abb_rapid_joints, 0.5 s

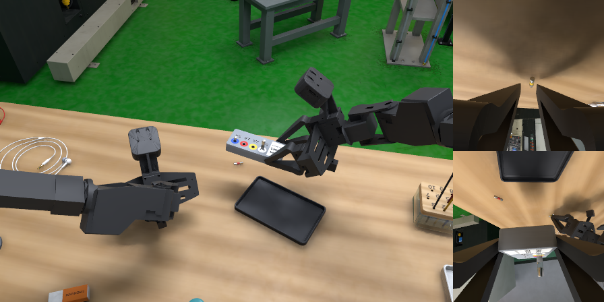R joints 26 13 110 73 42 -98, 436 -143 122, 19 80 -57, -96 28 8, 46. L joints 65 41 79 -51 71 111, 408 86 22, 65 34 -68, -42 91 5, 16. Camera -37 -131 595, 70 11 -71, 13 -99 -2
T_ROB_R: MoveAbsJ [25.9,13.3,110.5,73.2,41.7,-98.1], vmax, fine, tool0;
T_ROB_R: g_MoveTo 45.7;
T_ROB_L: MoveAbsJ [64.6,41.5,79.2,-50.7,71.2,110.6], vmax, fine, tool0;
T_ROB_L: g_MoveTo 15.9;

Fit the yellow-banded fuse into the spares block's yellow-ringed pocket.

T_ROB_R: g_MoveTo 35.7;
T_ROB_L: MoveAbsJ [64.0,40.6,82.3,-52.4,68.0,114.6], vmax, fine, tool0;
T_ROB_L: g_MoveTo 13.4;
